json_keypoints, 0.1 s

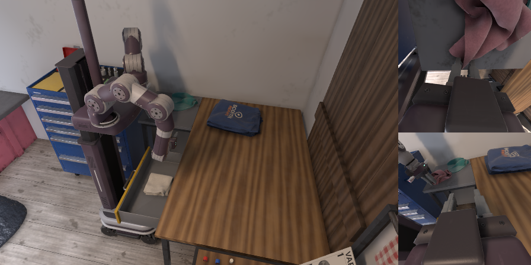R 318 -1 958, -1 97 -24, 100 0 -1, 44. L 85 305 833, 28 5 -96, 96 0 28, 20. Base. Camera 641 -1040 1865, -12 76 -64, 98 19 3
{"right": {"points": [319.0, -117.5, 987.0, 286.3, -1.2, 958.1, 350.5, -0.9, 957.8]}, "left": {"points": [50.7, 299.5, 947.9, 103.9, 305.3, 838.7, 65.8, 305.4, 827.4]}, "base": [0.0, 0.0, 0.000]}

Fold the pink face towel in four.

{"right": {"points": [319.3, -117.3, 987.0, 286.6, -1.0, 958.1, 350.7, -0.8, 957.7]}, "left": {"points": [52.3, 300.3, 946.2, 105.1, 306.1, 836.7, 66.9, 306.2, 825.5]}, "base": [-0.1, 0.0, 0.000]}
